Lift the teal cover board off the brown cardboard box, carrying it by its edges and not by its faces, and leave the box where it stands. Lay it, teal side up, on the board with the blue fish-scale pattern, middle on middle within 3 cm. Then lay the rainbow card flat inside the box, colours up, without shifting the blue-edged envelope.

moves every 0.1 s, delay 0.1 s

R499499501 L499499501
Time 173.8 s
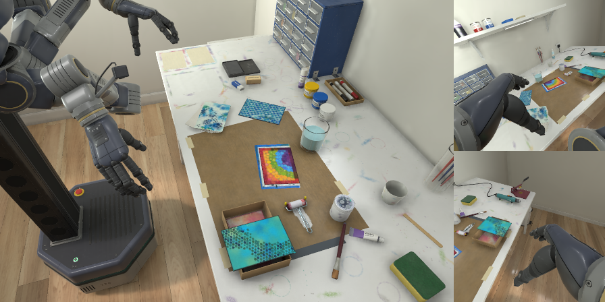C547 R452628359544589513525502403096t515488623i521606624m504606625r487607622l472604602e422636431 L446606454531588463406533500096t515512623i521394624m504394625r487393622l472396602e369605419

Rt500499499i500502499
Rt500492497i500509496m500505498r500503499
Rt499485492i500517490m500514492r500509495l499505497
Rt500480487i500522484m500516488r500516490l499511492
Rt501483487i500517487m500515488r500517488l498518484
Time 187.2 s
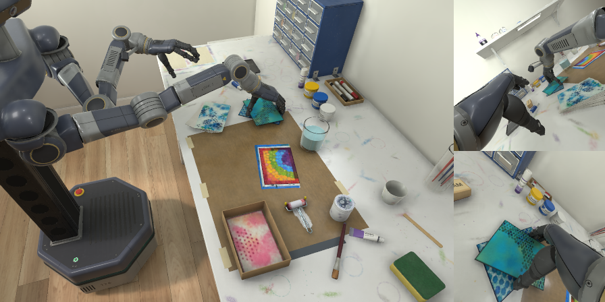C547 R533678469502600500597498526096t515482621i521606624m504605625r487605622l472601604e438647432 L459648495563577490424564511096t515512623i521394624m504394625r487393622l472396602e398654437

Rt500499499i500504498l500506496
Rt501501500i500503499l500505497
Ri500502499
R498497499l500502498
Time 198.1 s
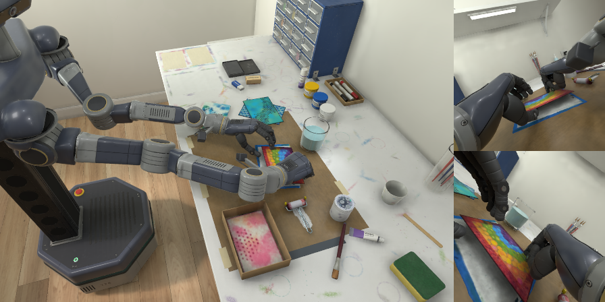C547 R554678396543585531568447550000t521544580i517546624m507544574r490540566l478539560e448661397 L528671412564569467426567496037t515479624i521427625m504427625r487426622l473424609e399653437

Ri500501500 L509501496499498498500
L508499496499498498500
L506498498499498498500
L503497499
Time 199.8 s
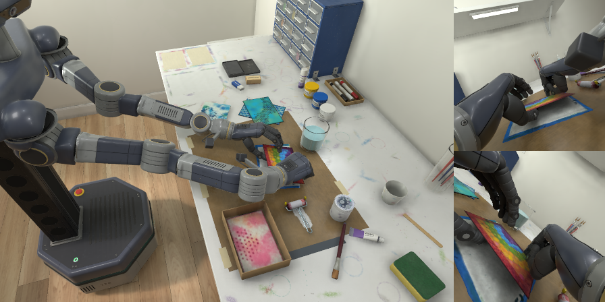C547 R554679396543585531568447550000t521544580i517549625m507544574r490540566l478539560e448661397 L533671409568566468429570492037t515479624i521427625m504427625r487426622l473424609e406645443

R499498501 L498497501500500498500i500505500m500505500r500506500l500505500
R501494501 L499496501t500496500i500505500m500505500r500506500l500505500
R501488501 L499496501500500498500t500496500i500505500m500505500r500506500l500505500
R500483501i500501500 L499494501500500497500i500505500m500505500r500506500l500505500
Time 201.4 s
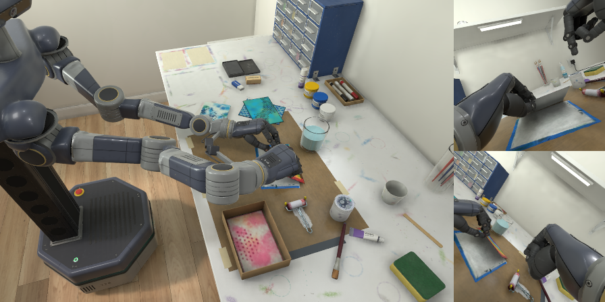C547 R535646372543585531568447550000t521544580i517548624m507544574r490540566l478539560e451651390 L535666409575559469436577493000t515462625i521449626m504449626r487449622l472447609e405650443

R490489489 L491484501501500494500t501493498l500502500
R495495496 L489479500501500493500m500502499
R498498500 L489478500501500493500i499504499
L490481500500500494500t500495499
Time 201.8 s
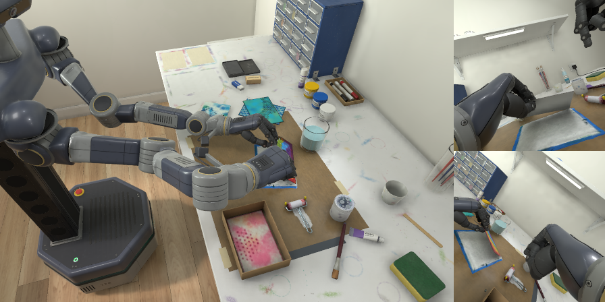C547 R530641366543585531568447550000t521544580i517548624m507544574r490540566l478539560e451648386 L532660409579554470442581493000t515461624i522450625m504450626r487453622l472451609e401656440

L492487500500500495500
L496493501
hold
hold
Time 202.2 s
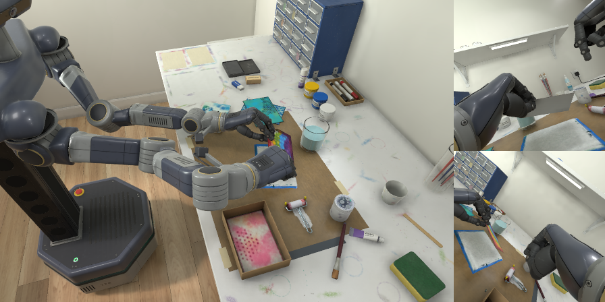C547 R530641366543585531568447550000t521544580i517548624m507544574r490540566l478539560e451648386 L530654409582548470448585494000t515461624i521450625m504450626r487453622l472451609e399660439

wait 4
L498498501
hold
hold
hold
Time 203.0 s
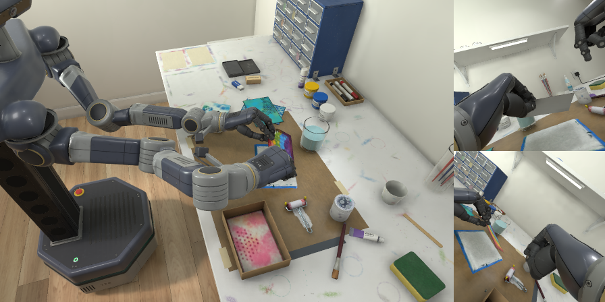C547 R530641366543585531568447550000t521544580i517548624m507544574r490540566l478539560e451648386 L530654409582548470448585494000t515461624i521450625m504450626r487453622l472451609e399660439

Rt500500503i499505502m500500501
Rt497495522i498526505m499504513r500500506l500500501
Rt496474540i499554499m497526535r498509528l500499514
Rt496443536i502565487m497564538r497548548l497521541
Rt496427508i506555479m499578520r493580535l491561540
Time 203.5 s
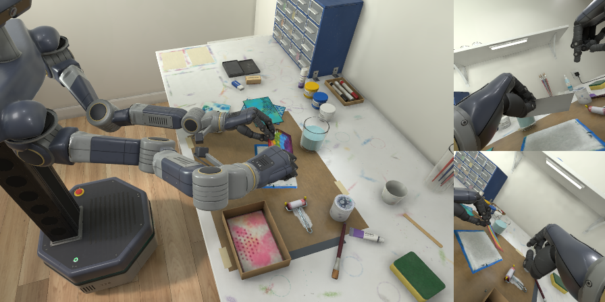C547 R530641366543585531568447550022t518532611i515584629m505555599r491542584l478537568e451648386 L530654409582548470448585494000t515461624i521450625m504450626r487453622l472451609e399660439

Rt497445491i505530483m500558501r498580511l492586507
Rt499471485i503513490m501527494r502549491l493563488
Rt500490491i501506495m500511495r503518491l499531480
Rr502506496 Lt501494498i500503499
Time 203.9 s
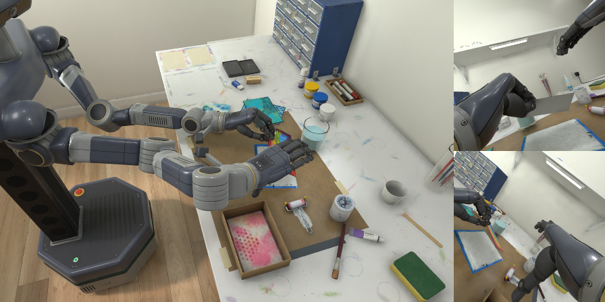C547 R530641366543585531568447550096t515466610i521627609m504625611r486627607l468619590e451648386 L530654409582548470448585494000t515461624i521450625m504450626r487453622l472451609e399660439

Rm500504498r501503498l501504495
R498498502501499499500t500507507i500492508m500492508r500492507l503494507 L498498506499501499500
R496496504502497499500t500512510i500488510m500489510r500488510l503489511 L493493509498503498500
R495494505504495498500t500512509i500488510m500488510r500488510l502488511 L489490511498504497500
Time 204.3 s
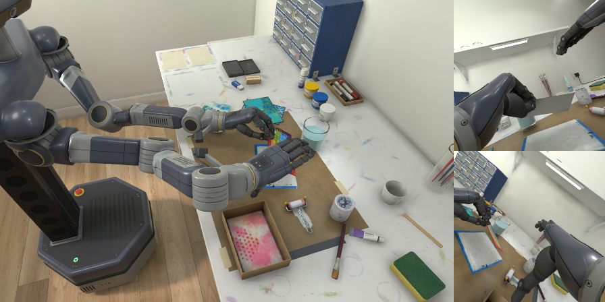C547 R530641366543584532568446550096t515465608i521629608m504629610r487629606l470622587e451648386 L530653410582548469448585494000t515461624i521450626m504450626r487453622l472451609e399662440

R494493506505495498500t500509505i500486509m500487508r500488508l500488509 L486488508497505496500
R493493506505494498500i500487508m500487508r500487508l500489508 L484487508496507495500
R492493507506493498500t500503502i500487507m500487506r500487506l500488507 L483486510496508495500
R492492508507493497500t500503502i500486504m500487503r500488503l500490505 L482486511496509495500
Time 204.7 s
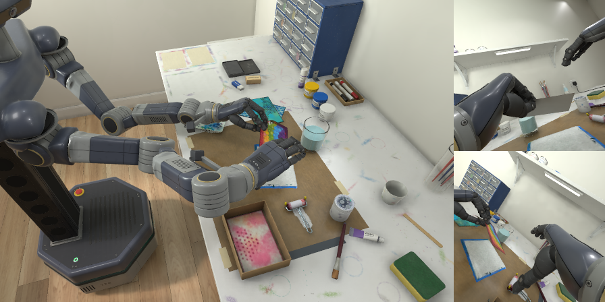C547 R528638369542580543561440552096t515478618i521610622m504610624r487610620l472603603e451647385 L523647414582541460453588494000t515461624i521450626m504450626r487453622l472451609e401678454

R491491509508492497500t500505503i500487502m500487501r500488501l500492504 L479482513495510494500
R490488511509490496500t500509504i500490500m500488500r500488500l500490503 L475479517494511493500
R488487513511489496500t500512505i500489500m500488500r500488500l500490502 L472476519494513492500
R488487514512488496500t500512503i500488500m500488500r500489500l500488501 L471475520493514491500
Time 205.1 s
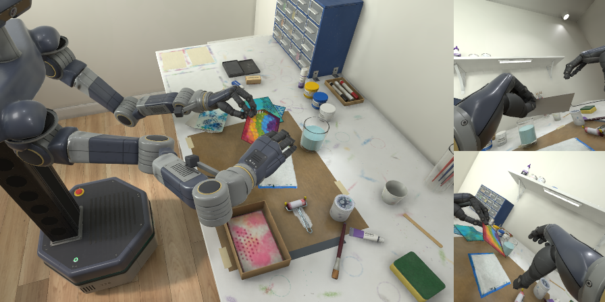C547 R524634374539571559550430551093t515486622i521594625m504594625r487595622l473589609e451645384 L513639419578529444461592493000t515461624i521450626m504450626r487453622l472451609e404686477

R488487514512487495500t500510502i500487500m500488500r500488500l500493499 L470474521493514491500
R488487514512487495500t500508500i500488500m500488500r500488500e500492500 L470473521493514490500
R488487514512487496500t500512500i500495500m500494500r500489500 L470473522493514490500
R488486515512487495500t500511500i500495500m500495500r500495500l500499500 L470473522493515491500
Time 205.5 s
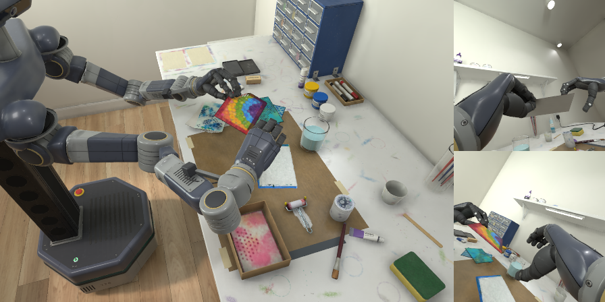C547 R519628381530556577536418545065t515499624i521578625m504579626r487580622l473579609e451643384 L500628427567513427471595490000t515461624i521450626m504450626r487453622l472451609e406683503

R488487515512487495500t500512500m500496500r500497500 L471472522493515491500
R488487515512487496500t500512500m500497500 L471471522492514490500
R488487515512488496500t500506500m500499500l500499500 L471472521492514490500
R489487515512488495500t500503500i500497500m500498500 L472474520493513491500
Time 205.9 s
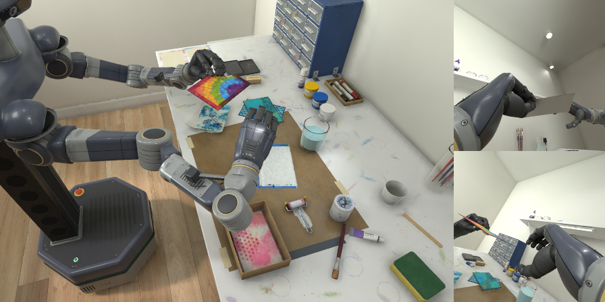C547 R513621388517539591522409535047t515513625i521575625m504575626r487576622l473578609e452641385 L487616436550495414481597484000t515461624i521450626m504450626r487453622l472451609e404675521

R489488515512487495500t500502500i500499500m500499500e499505500 L475476518494512492500
R489487515512487496500t500503500i500499500e500510499 L480481514495510493500
R489488515512487496500t500507499i500498499m500499499e500511500 L486488509497506495500
R489488516512487495500t500503500i500501500m500501500e499510502 L493494504
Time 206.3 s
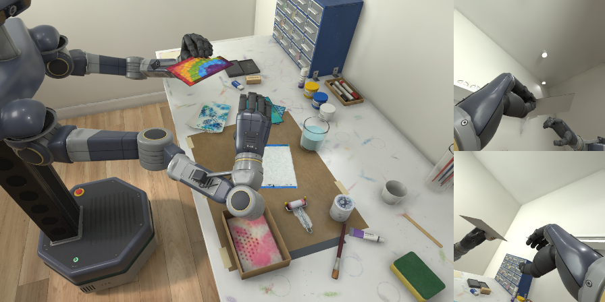C547 R508615395500520598509403520043t515516625i521574625m504574625r487575622l473577609e452642386 L477607442534484408489597479000t515461624i521450626m504450626r487453622l472451609e403670528

R489487517512488495500e500506505
R488487517512488496500e501506506
R485487520512488496500e500509513
R480488527511488496500e498513526
